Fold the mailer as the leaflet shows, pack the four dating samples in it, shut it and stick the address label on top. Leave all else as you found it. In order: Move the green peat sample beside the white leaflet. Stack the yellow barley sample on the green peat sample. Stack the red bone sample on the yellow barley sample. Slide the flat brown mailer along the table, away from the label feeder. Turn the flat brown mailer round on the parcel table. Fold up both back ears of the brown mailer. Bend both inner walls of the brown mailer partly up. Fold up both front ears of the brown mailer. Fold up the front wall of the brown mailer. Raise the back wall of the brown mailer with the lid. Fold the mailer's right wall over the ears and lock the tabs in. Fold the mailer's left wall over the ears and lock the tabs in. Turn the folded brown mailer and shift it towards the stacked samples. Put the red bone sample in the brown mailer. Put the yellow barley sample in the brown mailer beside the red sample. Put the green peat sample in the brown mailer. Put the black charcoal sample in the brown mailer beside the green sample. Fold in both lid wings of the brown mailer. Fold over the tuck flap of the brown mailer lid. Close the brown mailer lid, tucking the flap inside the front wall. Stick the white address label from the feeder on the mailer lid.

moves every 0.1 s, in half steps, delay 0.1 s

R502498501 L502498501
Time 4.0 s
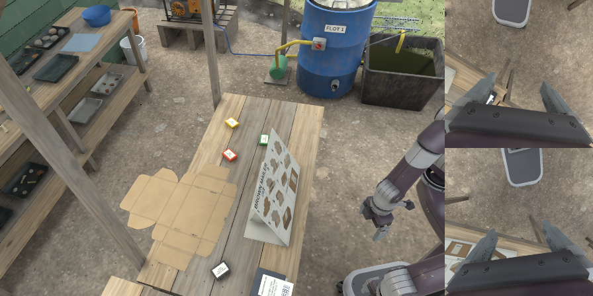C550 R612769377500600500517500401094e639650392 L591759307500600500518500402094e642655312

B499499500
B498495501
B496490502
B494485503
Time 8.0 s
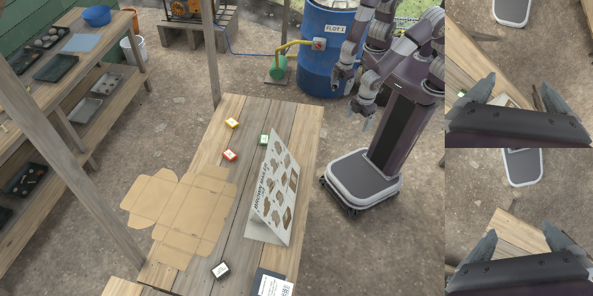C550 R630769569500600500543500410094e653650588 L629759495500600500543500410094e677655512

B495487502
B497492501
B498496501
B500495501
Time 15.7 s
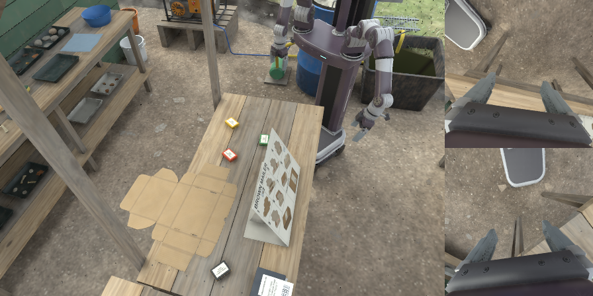C550 R563790654500600500560500420094e580671679 L642802519470595506481500402094e660700567

L500496504
hold
hold
hold
B504497500
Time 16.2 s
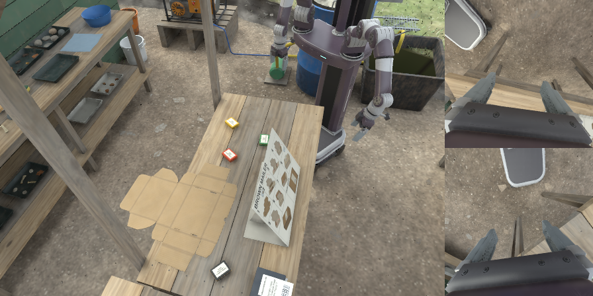C550 R563790654500600500560500420094e580671679 L642802519470595506481500402094e660700567

B510491500
B517485501
B524479501
B530473501
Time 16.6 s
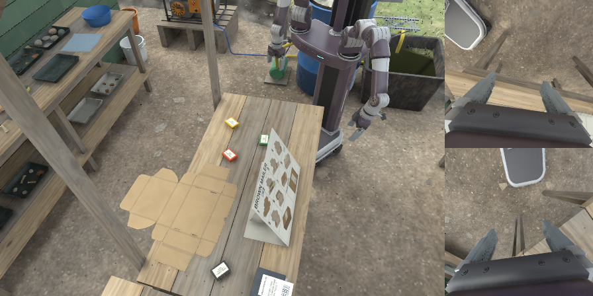C550 R556790654500600500560500420094e575671680 L636802520469595506482500402094e655700567

B535468501
B540464501
R499500502 B545461501
B548458501
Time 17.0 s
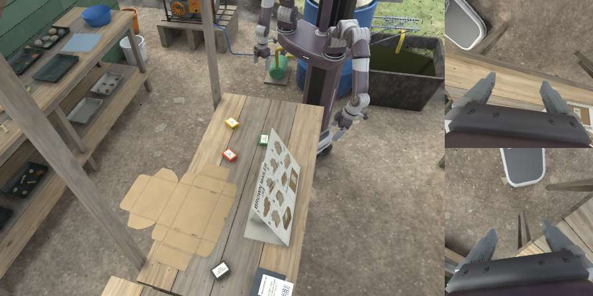C550 R534790656500600500560500420094e555671681 L615802522469595506482500402094e635700569

B550456501
B551454501
B551454502
B551455502
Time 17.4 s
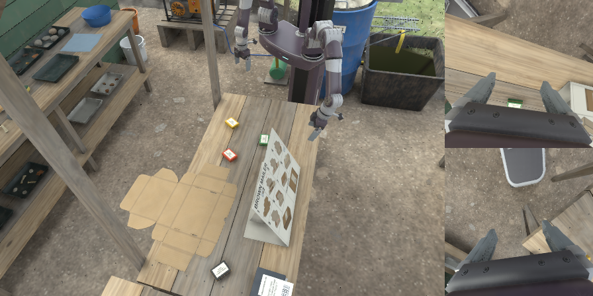C550 R505791658500600500560500420094e526671683 L585802524470595506482500402094e607700571

B550456501
B547458501
B543461501
B538466501
